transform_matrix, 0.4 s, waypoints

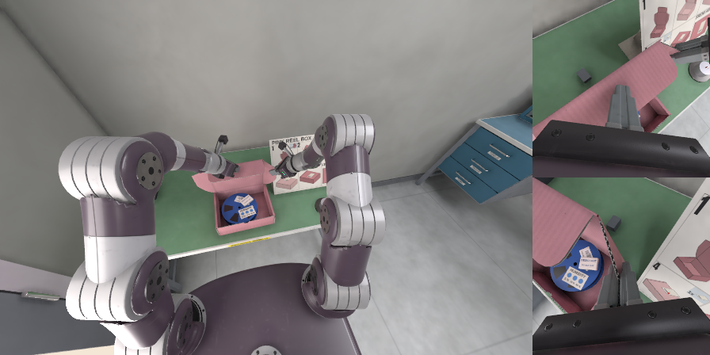R 543 -162 214, 48 48 -73, 72 -70 2, 7. L 528 0 286, 47 -45 -76, -70 -71 -2, 0. Base. Head -12 50. Camera 18 -17 820, 63 -13 -77, -21 -98 0
right matrix: 0.500 0.718 0.484 0.543 0.531 -0.696 0.483 -0.162 0.684 0.016 -0.729 0.214; gripper: 0.007
left matrix: 0.533 -0.703 0.471 0.528 -0.542 -0.711 -0.447 0.000 0.649 -0.017 -0.760 0.286; gripper: 0.000
base: 0.000 0.000 0.000
head: -0.210 0.872

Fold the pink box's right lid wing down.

right matrix: 0.511 0.715 0.478 0.545 0.528 -0.699 0.482 -0.163 0.678 0.006 -0.735 0.217; gripper: 0.000
left matrix: 0.457 -0.757 0.467 0.525 -0.612 -0.649 -0.453 0.035 0.646 -0.079 -0.759 0.287
base: -0.001 0.000 0.000
head: -0.208 0.873
